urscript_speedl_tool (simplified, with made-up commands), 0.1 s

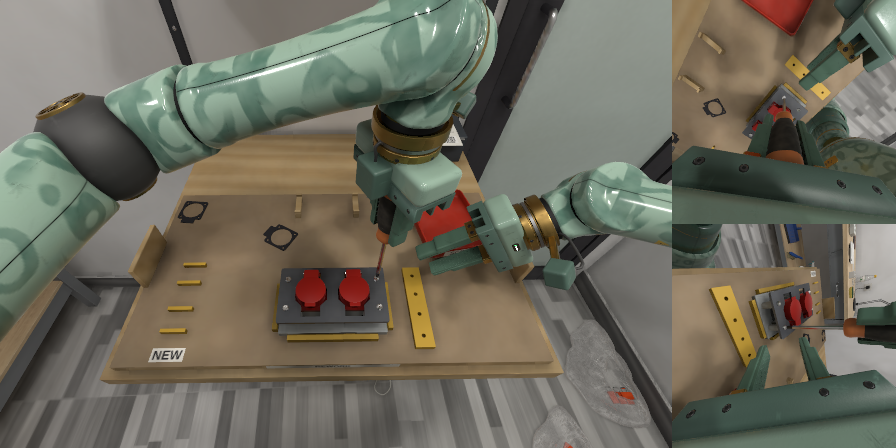R 141 379 251, -82 57 -1, -57 -82 -1, 42. L 65 295 247, -1 100 1, 48 1 -88, 30. Base. Head 0 50. Camera 501, 0 77 64, 100 0 0

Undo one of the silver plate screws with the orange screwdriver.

right: speedl(in_tool([0.000, 0.000, 0.000, 0.00, 0.00, 0.00]), a=5)
right: rq_move(158)
left: speedl(in_tool([0.000, -0.001, 0.030, 0.00, -0.01, 0.06]), a=5)
left: rq_move(255)
set_base([0.000, 0.000, 0.00])
set_head([0.00, 0.00])
